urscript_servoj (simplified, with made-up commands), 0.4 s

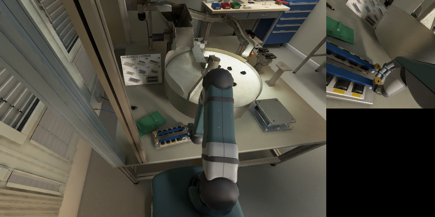R joints 10 57 136 -55 1, 451 -56 59, 9 -1 -100, 98 -19 9, 18, tips 16 31 124, 24 64 125, 7 63 124. Torso joints 724. Base. Camera 15 167 919, 62 -5 -79, -8 -100 0
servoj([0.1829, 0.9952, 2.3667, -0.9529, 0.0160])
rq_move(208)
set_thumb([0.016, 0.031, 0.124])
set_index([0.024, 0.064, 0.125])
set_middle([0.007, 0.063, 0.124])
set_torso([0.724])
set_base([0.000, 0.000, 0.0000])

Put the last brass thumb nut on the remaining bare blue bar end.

servoj([0.1848, 0.9876, 2.3714, -0.9495, 0.0148])
rq_move(247)
set_thumb([0.015, 0.034, 0.124])
set_index([0.024, 0.062, 0.125])
set_middle([0.006, 0.062, 0.125])
set_base([0.000, 0.000, -0.0002])
